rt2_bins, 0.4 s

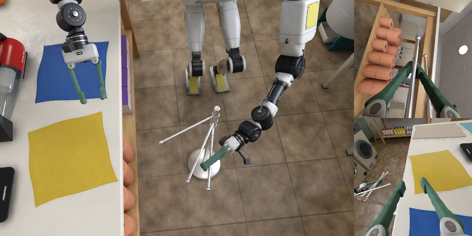R 605 -518 977, 81 11 -57, 17 -98 4, 46. L 794 -161 660, 53 -85 3, 1 4 100, 0. Camera 1048 -262 1744, -40 1 -91, 10 99 -3

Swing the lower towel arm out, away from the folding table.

0 128 128 128 128 128 128 161 134 160 128 127 128 174 255
